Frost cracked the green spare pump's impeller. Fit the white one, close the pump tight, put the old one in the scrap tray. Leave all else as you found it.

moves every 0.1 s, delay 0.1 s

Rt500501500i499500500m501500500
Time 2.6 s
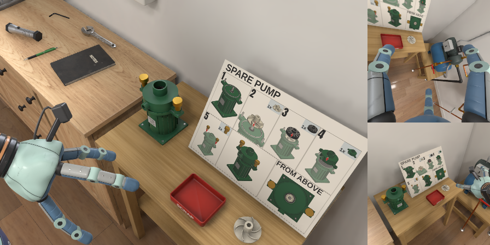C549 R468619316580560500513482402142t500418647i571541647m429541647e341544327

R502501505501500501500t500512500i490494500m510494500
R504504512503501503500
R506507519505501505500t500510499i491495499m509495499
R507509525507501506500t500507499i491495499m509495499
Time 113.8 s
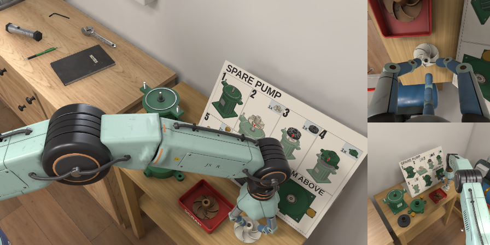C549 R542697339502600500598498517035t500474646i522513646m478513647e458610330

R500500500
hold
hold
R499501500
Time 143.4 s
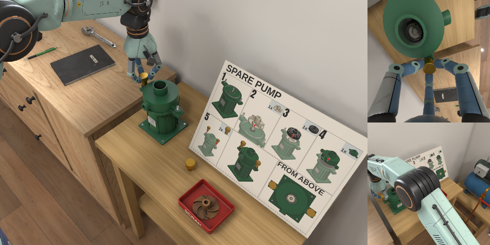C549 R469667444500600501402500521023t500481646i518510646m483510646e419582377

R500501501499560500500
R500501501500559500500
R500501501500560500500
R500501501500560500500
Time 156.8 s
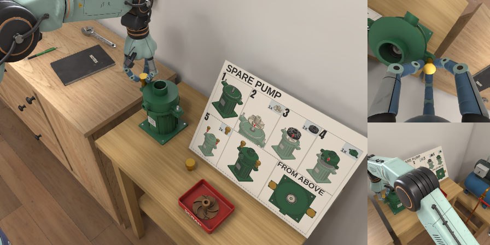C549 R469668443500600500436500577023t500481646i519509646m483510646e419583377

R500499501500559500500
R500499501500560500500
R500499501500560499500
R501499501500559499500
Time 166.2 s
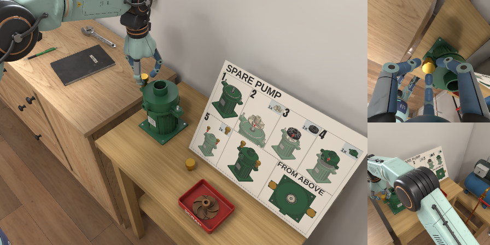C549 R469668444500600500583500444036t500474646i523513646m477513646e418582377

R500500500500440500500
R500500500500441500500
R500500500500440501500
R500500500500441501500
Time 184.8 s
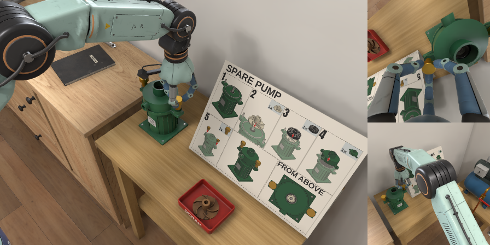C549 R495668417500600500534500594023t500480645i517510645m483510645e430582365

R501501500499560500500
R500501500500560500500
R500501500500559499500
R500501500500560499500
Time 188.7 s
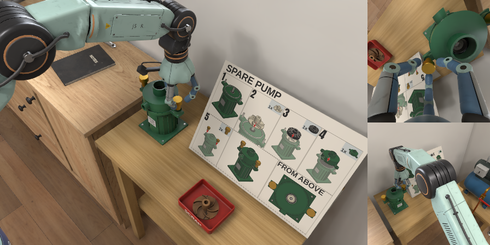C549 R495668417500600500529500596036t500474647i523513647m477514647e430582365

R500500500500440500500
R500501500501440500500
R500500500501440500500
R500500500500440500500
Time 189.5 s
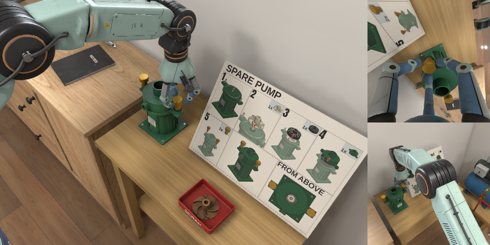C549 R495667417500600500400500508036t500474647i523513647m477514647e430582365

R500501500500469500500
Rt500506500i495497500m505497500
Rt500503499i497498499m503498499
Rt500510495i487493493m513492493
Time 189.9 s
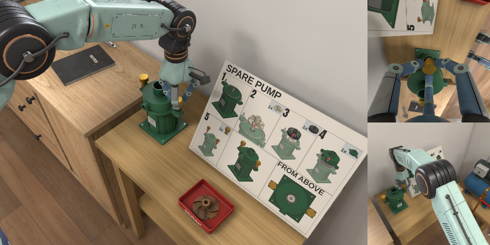C549 R495668417500600500408500461027t500479647i519511647m481512647e430582365

Rt500517491i478488487m522487487
R500499500500503500500t500519490i476486485m524486485
R500499500500522500500t500519490i475486484m525486484
R500499500500542500500
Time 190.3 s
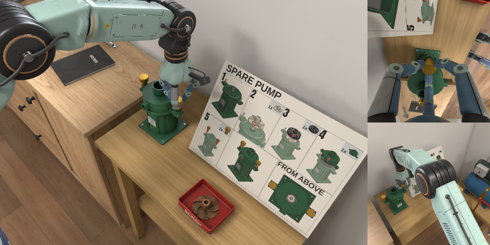C549 R495668417500600500407500463023t500481646i518510646m482510646e430582365

R500499500500554500500
R500499500500558500500
R500499500500559500500
R500499500499560500500
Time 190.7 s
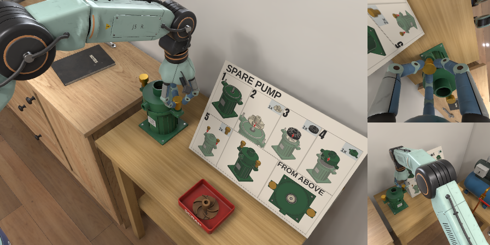C549 R495668417500600500406500534023t500481646i518509646m483511646e430582365

R500499500499560500500
R500498501499560499500
R500498501500560499500
R500499501500560500500
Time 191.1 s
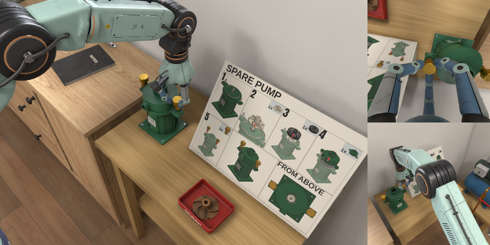C549 R495668417500600499468500595023t500481646i519509646m484511646e430582365

R500499501500559500500i473489484m523485485
R500498501500560499500
R500498501500560499500
R500499501500559500500
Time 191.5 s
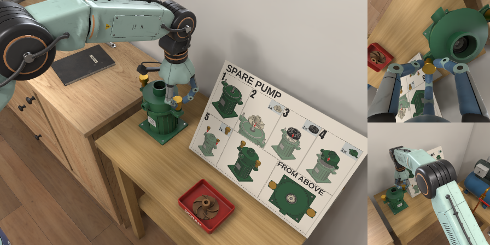C549 R495668417500600500554500584023t500481646i518509646m483510646e430582365

R501499501500560500500
R501499501499559499500
R501499501499559499500
R501499501500559500500
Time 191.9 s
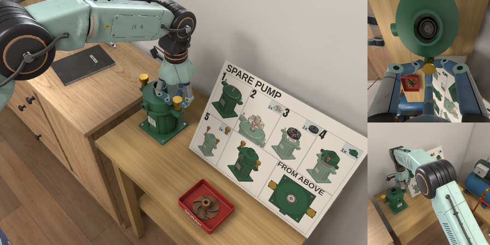C549 R495668417500600500599500511023t500481646i518509646m483510646e430582365

R501499500500560500500
R501499500500559499500
R501499500499559499500
R501498500499560499500
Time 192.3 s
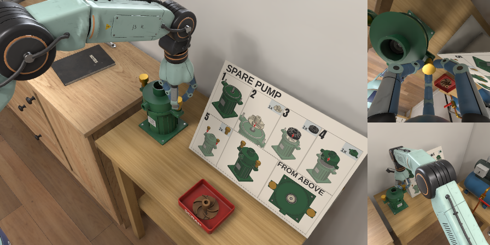C549 R495668417500600500572500430023t500481646i517510646m482510646e430582365

R501499500500557500500
R500499500500550500500t500515493i481491489m519489489
R500498500500530499500t500505498i493496497m507496497
R500497500500511499500t500499500i501500500m499500500
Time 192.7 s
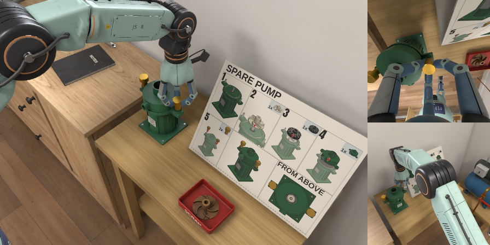C549 R495668417500600500497500400023t500481646i517510646m482510646e430582365

R500498500500502500500t500497500i502501500m498501500
Rt500496500i503502500m496502500
hold
hold
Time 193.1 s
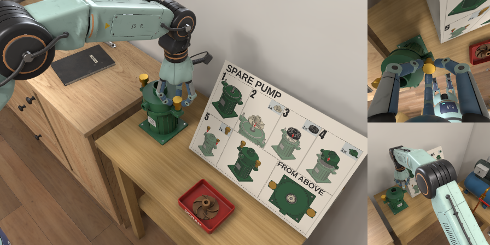C549 R495668417500600500486500401029t500478646i520511646m479511647e430582365

R500500500500478500500t500498500i502501500
R500500500500456500500t500498500
R500500500500445500500t500498500i501501500
R500500500500442501500m500501500
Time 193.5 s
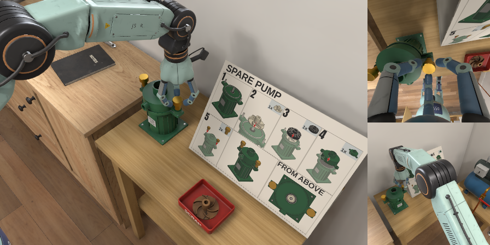C549 R495667417500600500518500402035t500475646i522512646m477513647e430582365

R500500500500441501500
R500500500501440500500
R500500500501441500500
R500500499500442501500
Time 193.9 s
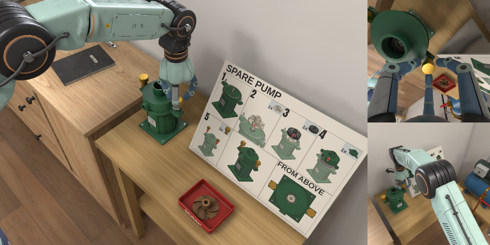C549 R495668418500600500588500452036t500474646i523513646m477513647e430582365

R500500500500440501500
R500500500500441500500
R500500500501441500500
R500500500500440501500
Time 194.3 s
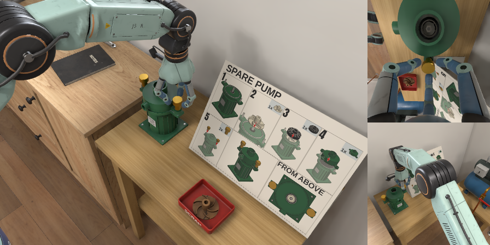C549 R495668417500600500593500537036t500474646i523513646m477513647e430582365

R500500500500441501500
R500500500500441500500
R500500500501440500500
R500500500501440500500
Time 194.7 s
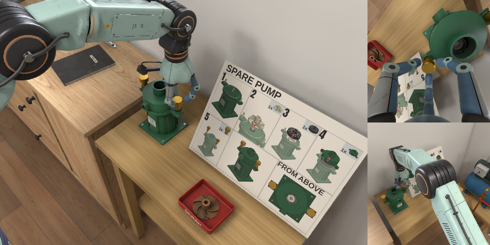C549 R495668417500600500529500596036t500474646i523513646m477513647e430582365

R500500500500441500500
R500500500500440500500
R500501500500440501500
R500500500500441501500
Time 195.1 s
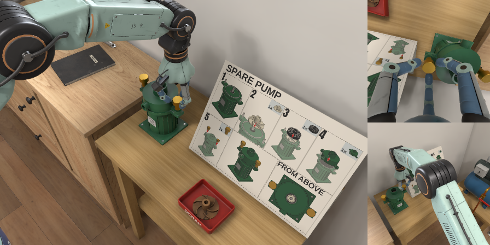C549 R495667417500600500443500582036t500474646i523513646m477513647e430582365

R500500500500441500500
R500500500501441500500
R500500500501443500500
R500501500500450500500t500504500i496498500m505497500
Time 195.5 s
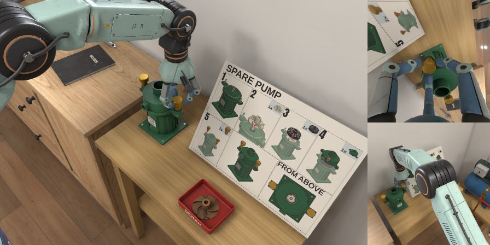C549 R495668417500600500400500508036t500474646i523513646m477513647e430582365

R500501500500469500500
Rt500504500i496498500m505497500
Rt500504500i496498500
R500499500500500500500t500499500i499499500m502498499
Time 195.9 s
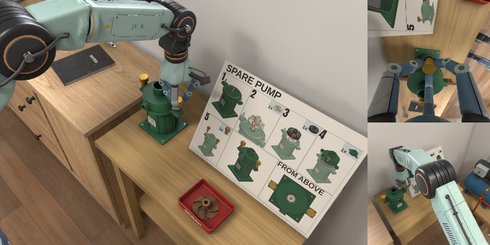C549 R495668417500600500408500461028t500478646i520512647m481511647e430582365

R500500500t500507497i489494495m512493494
Rt500515493i480488488m522488487
Rt500520490i474485483m527485482
R500499500500504500500m526485483
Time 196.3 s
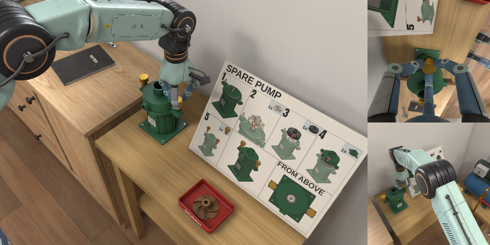C549 R495668417500600500408500461024t500480645i518510646m483510646e430582365

R500499500500522500500t500518491
R500499500500542500500
R500499500500553500500
R500499500499558499500i475487484
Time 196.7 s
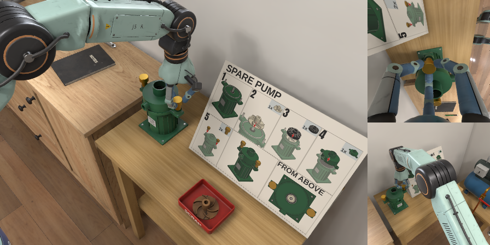C549 R495668417500600500400500502023t500480645i518510646m484510646e430582365

R500499500499560500500
R500499500500559500500
R500499500500560500500
R500499500499559500500
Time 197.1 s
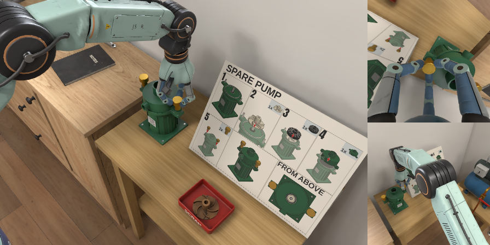C549 R495668417500600500438500579023t500480645i518510646m484510646e430582365

R500499500499560500500
R500499500500559499500
R500499500500559499500
R500499501500560500500i474488484m524485484
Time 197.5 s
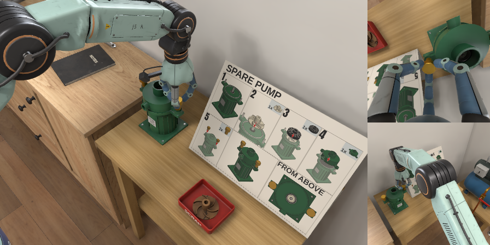C549 R495668417500600500522500598023t500480645i518509646m484510646e430582365

R500499501500560500500
R500499500500560500500
R500499501499560500500
R500499501499559500500
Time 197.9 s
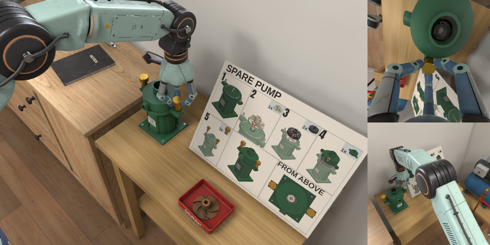C549 R495668417500600500590500544023t500480646i517510646m483509646e430582365

R500499501500560499500
R500499500500559499500
R500499501500560500500
R501499501500560500500
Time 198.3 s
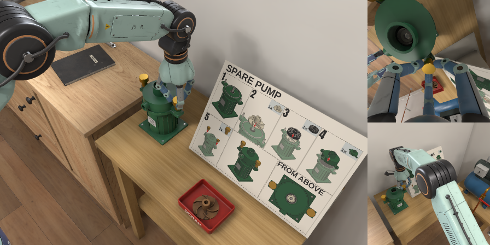C549 R495668417500600500591500458023t500480646i517510646m483509646e430582365

R501499500499560499500t500519490i476488485
R500499500499559499500
R500499501500556499500
R501498500500550500500t500514493i481490489m520488488
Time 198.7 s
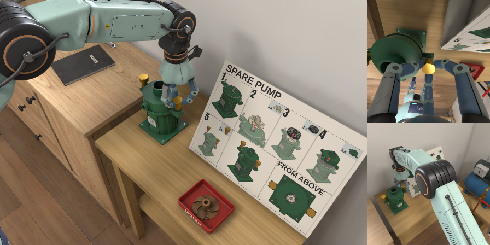C549 R495668417500600500524500403023t500480645i517510646m483510646e430582365

R501498500500531500500t500505498i493496497m507496497
Rt500499500i501500500m499500500
R500498500t500497500i503501500m498501500
R500498500500500500500t500496500i503502500m497501500
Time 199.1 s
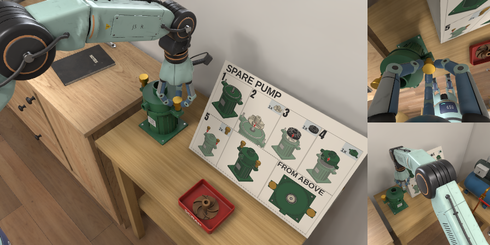C549 R495668417500600500487500401027t500479646i518511646m481511647e430582365

hold
Rt500499500
R500501500500496500500t500499500i502501500m498501499
R500501500500478500500
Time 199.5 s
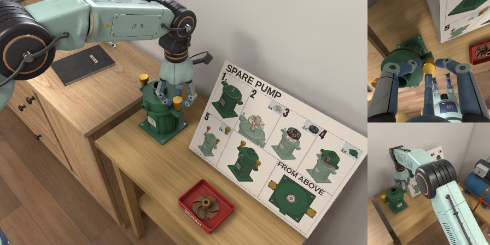C549 R495668417500600500487500401032t500476646i521513646m479512647e430582365

R500500500500458500500t500498501m499501500
R500500500500446500500
R500500500500443500500i501500501
R500500500500441501500
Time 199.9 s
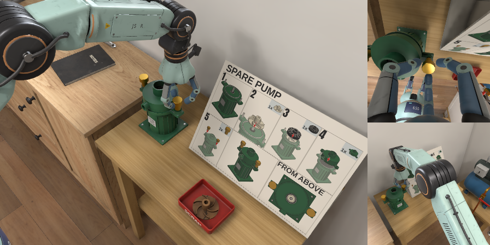C549 R495668417500600500549500413036t500474646i522513646m477513647e430582365

R500500500500440501500i501500500
R500500500501440501500
R500500500501441500500
R500500500501441500500
